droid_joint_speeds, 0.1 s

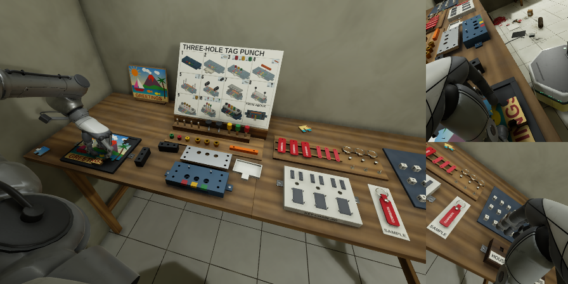R joints 49 116 -53 117 -79 42 -165, 480 -427 1049, 0 0 -100, 99 14 0, 104, tips 9 -10 133, 25 112 135, 7 113 135, -11 113 131. L joints 54 99 -85 76 150 -80 -99, 371 641 868, -24 -8 -97, -27 96 -1, 21, tips 15 -25 123, 18 -74 124, 7 -49 67, -11 -47 60. Torso joints 678. Base. Head 28 42. Camera 128 39 1383, 66 35 -67, 47 -89 0

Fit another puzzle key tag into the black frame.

[0.00, -0.01, 0.00, -0.01, 0.00, 0.01, 0.00, 0.00, 0.000, 0.000, 0.000, 0.000, 0.000, 0.000, 0.000, 0.000, 0.000, 0.000, 0.000, 0.000, 0.05, -0.14, 0.00, -0.16, -0.09, -0.25, 0.21, 0.95, 0.000, 0.000, 0.000, 0.000, 0.000, 0.000, 0.000, 0.000, 0.000, 0.000, 0.000, 0.000, 0.000, 0.000, 0.000, 0.00, 0.00, 0.00]
